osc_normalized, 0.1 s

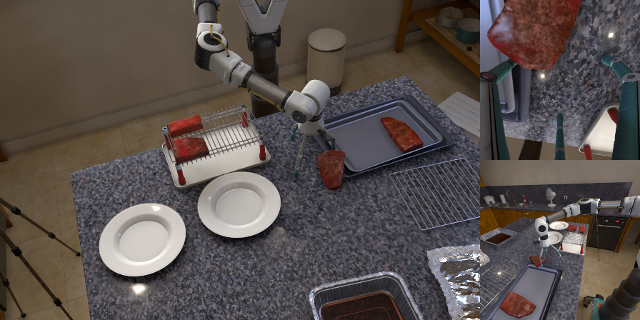R 577 38 16, -10 -1 -100, -14 -99 2, 172, tips 0 -92 200, 80 48 199, -80 46 200. Base. Camera 1710 -300 1258, -68 6 -73, 16 98 -7

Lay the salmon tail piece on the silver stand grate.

[-0.003, 0.000, 0.013, -0.013, -0.019, -0.002, -0.76, 0.000, 0.000, 0.000, 0.000, 0.000, 0.000, 0.000, 0.000, 0.000, 0.000, 0.000, 0.000]
